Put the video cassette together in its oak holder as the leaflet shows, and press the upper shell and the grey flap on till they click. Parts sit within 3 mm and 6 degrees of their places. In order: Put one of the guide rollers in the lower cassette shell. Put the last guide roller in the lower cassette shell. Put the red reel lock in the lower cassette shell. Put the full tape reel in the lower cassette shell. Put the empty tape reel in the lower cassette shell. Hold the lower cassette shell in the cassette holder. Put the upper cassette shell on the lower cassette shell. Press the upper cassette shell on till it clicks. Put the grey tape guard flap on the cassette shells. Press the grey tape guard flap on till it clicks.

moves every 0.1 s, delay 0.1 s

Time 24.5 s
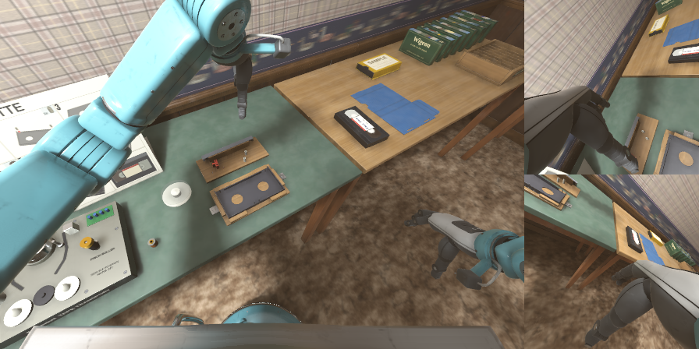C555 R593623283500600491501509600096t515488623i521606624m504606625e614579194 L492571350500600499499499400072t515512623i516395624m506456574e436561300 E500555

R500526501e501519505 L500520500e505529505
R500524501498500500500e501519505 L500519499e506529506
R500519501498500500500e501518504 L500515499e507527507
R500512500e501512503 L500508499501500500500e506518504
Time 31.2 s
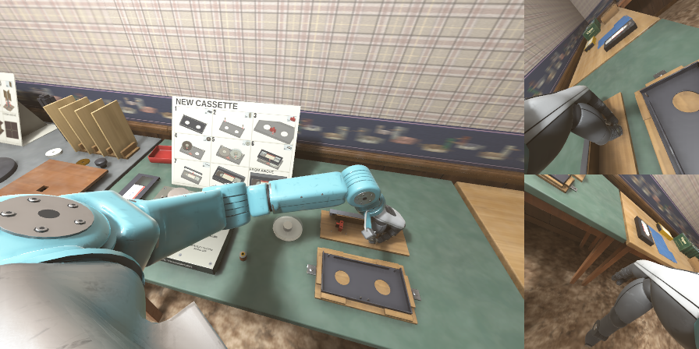C541 R600628197491599491570513570096t515488623i521606624m504606625e555583120 L579628326500600500400500492000t515463624i516443625m506456572e484587322 E544541

L500488500
L500484500
L500489500
L500496500
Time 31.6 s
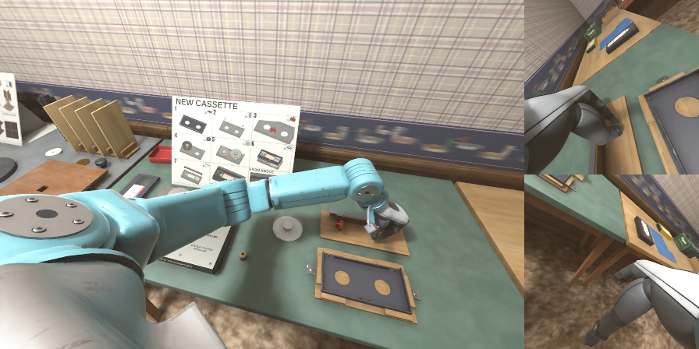C541 R600628197491599491570513570096t515488623i521606624m504606625e555583120 L579623326500600500400500492000t515464624i516443625m506456572e484586323 E544541

hold
hold
hold
L498489499
L493478498501501499500
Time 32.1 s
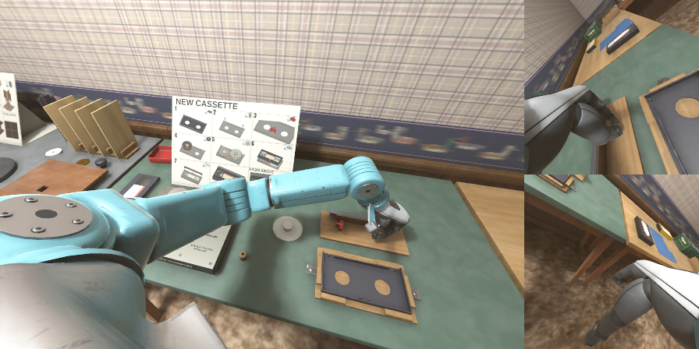C541 R600628197491599491570513570096t515488623i521606624m504606625e555583120 L579622326499600500400499492000t515464624i516443625m506456572e484585323 E544541

L481477494502502498500
L468485490503504498500
L459496488503509498500
L456503488502512497500
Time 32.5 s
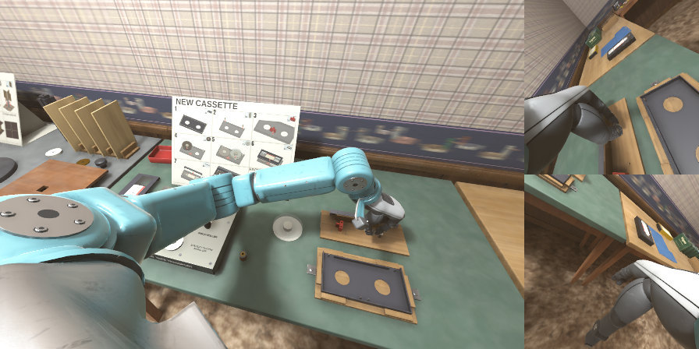C541 R600628197491599491570513570096t515488623i521606624m504606625e555583120 L570614323503600503400503496000t515464624i516443625m506456572e477585326 E544541

L457504488500514499500
L461502489499515502500
L467504489497514504500
L472509490497511504500
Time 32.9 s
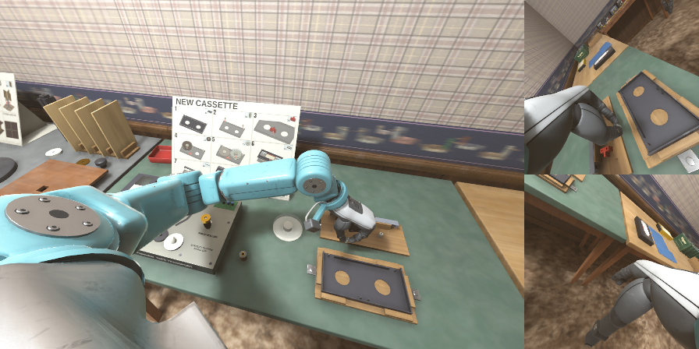C541 R600628197491599491570513570096t515488623i521606624m504606625e555583120 L553615318504600503401503516000t515464624i516443625m506456572e459586329 E544541

L480515493498507504500
L489519496498504503500
L496514499
hold
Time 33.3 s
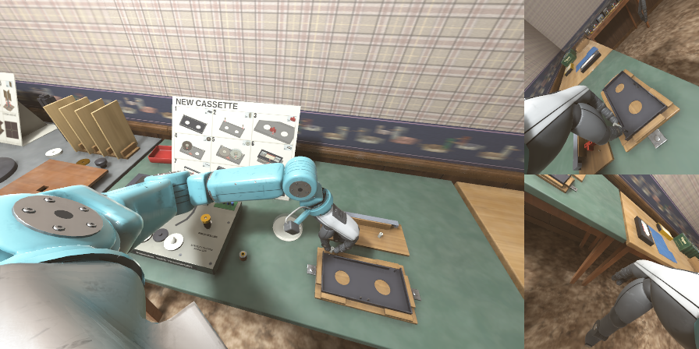C541 R600628197491599491570513570096t515488623i521606624m504606625e555583120 L545622316500600500403500526000t515464624i516443625m506456572e453585329 E544541

hold
hold
L500500499500499500500
L500501499
L499503499e498498501
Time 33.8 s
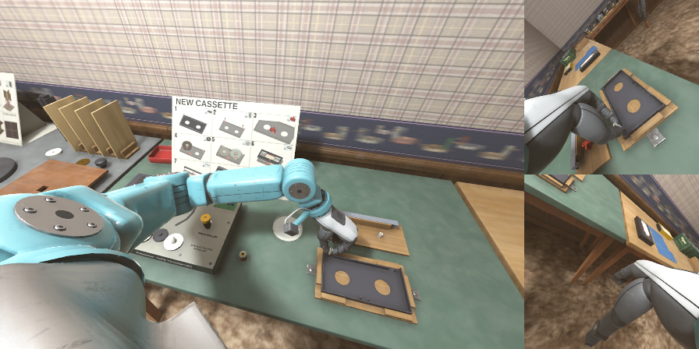C541 R600628197491599491570513570096t515488623i521606624m504606625e555583120 L545622316499600500403499525000t515464624i516443625m506456572e452586329 E544541

L500504500
L500503501
L500503500
L500503500
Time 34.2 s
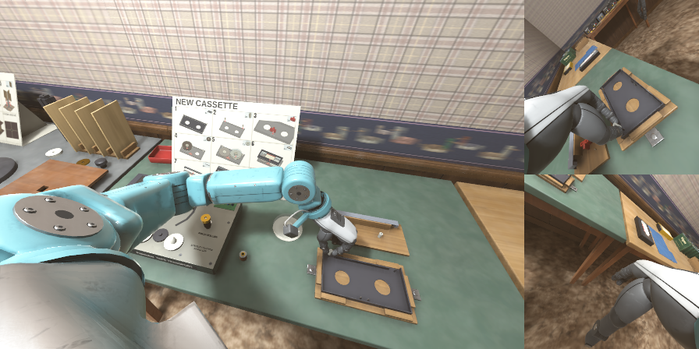C541 R600628197491599491570513570096t515488623i521606624m504606625e555583120 L545624316499600500403500525000t515464624i516443625m506456572e452586329 E544541

L500503500
L500503500
L500503500
L500503500
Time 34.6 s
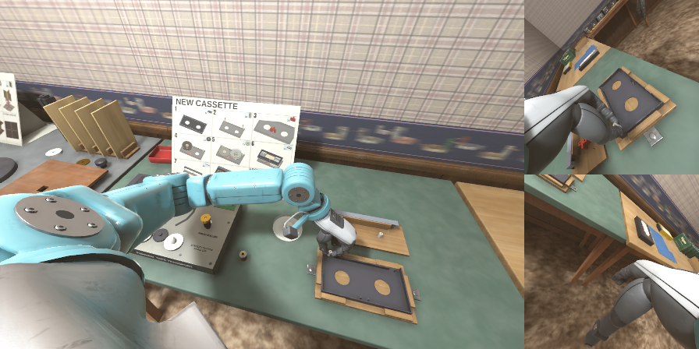C541 R600628197491599491570513570096t515488623i521606624m504606625e555583120 L545625316499600500403499525000t515464624i516443625m506456572e452586329 E544541

L500503500
L500502500
hold
hold
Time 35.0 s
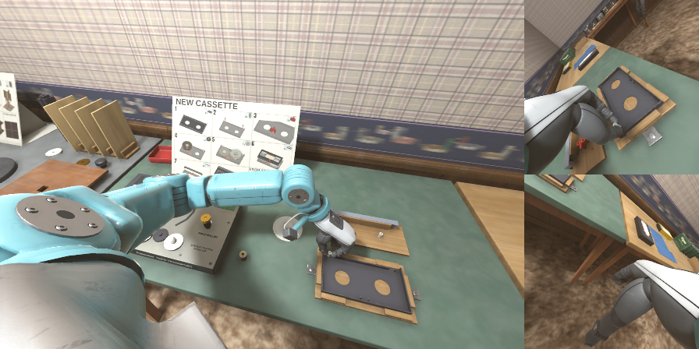C541 R600628197491599491570513570096t515488623i521606624m504606625e555583120 L545626316499600500403499525000t515464624i516443625m506456572e452586329 E544541

Lt501498500i500501500
Lt500499500
Lt500501500i500499500
Lt500502500i500499500
Lt500503500i500498500
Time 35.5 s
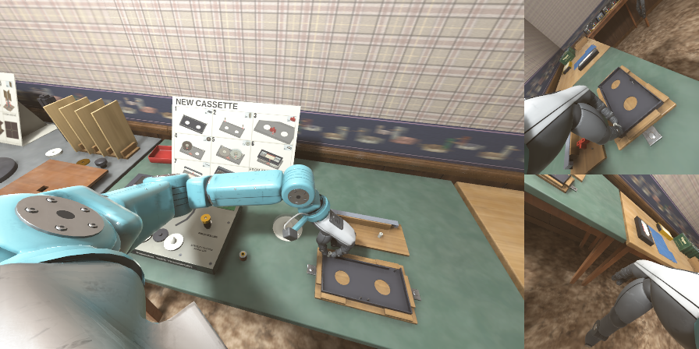C541 R600628197491599491570513570096t515488623i521606624m504606625e555583120 L545626316499600500403499525000t515464624i516442625m506456572e452586329 E544541

Li500498500
Lt500502500i499497500m500500501
hold
Lt500501500m500500502
Lt500501500
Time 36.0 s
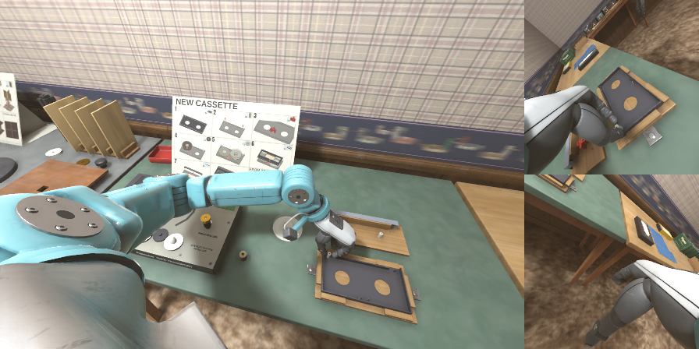C541 R600628197491599491570513570096t515488623i521606624m504606625e555583120 L545626316499600500403499525004t515467624i515439625m506456573e452586329 E544541

Li500499500
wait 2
L500497500
L500494500
L500489500
L501485500t500503500i499497500
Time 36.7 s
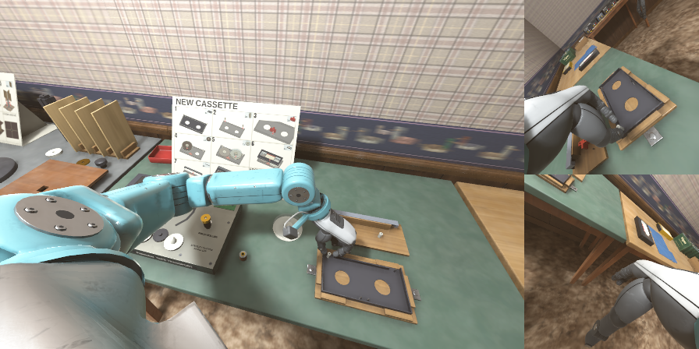C541 R600628197491599491570513570096t515488623i521606624m504606625e555583120 L545624316499600500403499525005t515468624i516439625m506456574e452586329 E544541

L508480503500498500500
L517478506500496500500i500497500
L529482510500492501500
L540490514501489501500i500499500
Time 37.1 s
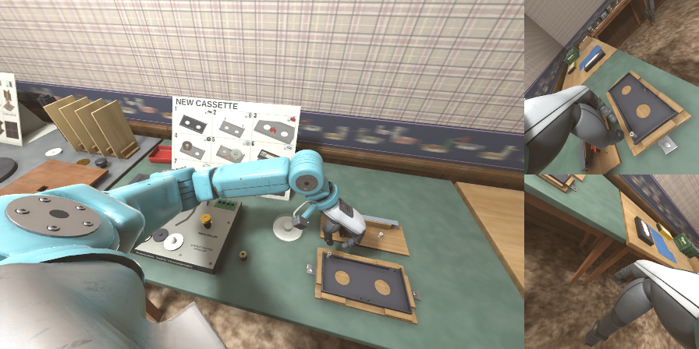C541 R600628197491599491570513570096t515488623i521606624m504606625e555583120 L550616317499600500402499521009t515470624i515436625m506456574e456584330 E544541

L546497517501487500500
L546502519500487499500
L543502519500488498500
L540500517500491498500
